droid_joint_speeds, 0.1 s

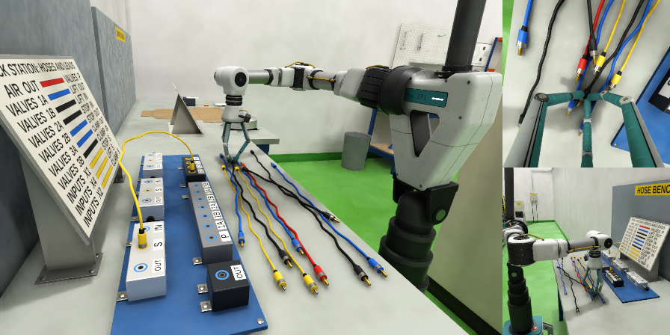R joints 111 83 -106 103 -89 89 -152, 450 -435 19, 0 -1 -100, 99 -14 0, 6, tips 0 -11 199, 4 7 198, -6 6 198. Torso joints 275. Base. Camera 682 523 354, -29 -89 -35, -96 29 6

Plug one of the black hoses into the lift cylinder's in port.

[-0.01, 0.02, 0.02, 0.11, -0.01, 0.01, 0.09, 1.00, 0.000, 0.000, 0.000, 0.000, 0.000, 0.000, 0.000, 0.000, 0.000, 0.000, 0.000, 0.000, 0.00]
